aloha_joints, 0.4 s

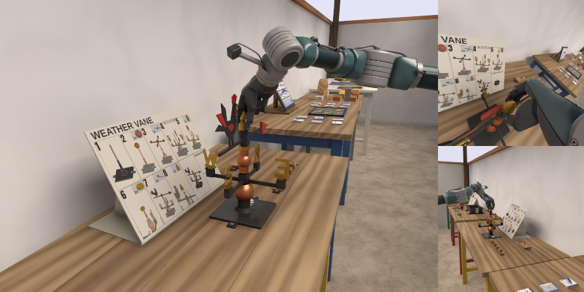R joints 100 2 -86 50 54 -102 110, 719 -8 257, 20 8 -98, 43 -90 2, 20, tips 14 29 124, 24 64 126, 6 63 126, -10 43 56, -22 42 51. Torso joints 609. Base. Camera 572 777 429, 26 -92 -28, -96 -26 -2
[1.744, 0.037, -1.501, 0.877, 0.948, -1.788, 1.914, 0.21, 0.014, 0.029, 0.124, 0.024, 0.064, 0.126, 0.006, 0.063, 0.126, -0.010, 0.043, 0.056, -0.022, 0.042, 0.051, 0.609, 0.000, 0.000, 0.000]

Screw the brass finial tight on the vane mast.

[1.720, 0.208, -1.454, 1.112, 0.963, -1.593, 1.624, 0.26, 0.014, 0.026, 0.124, 0.024, 0.067, 0.126, 0.006, 0.066, 0.126, -0.010, 0.042, 0.056, -0.022, 0.041, 0.052, 0.609, 0.000, 0.000, 0.000]
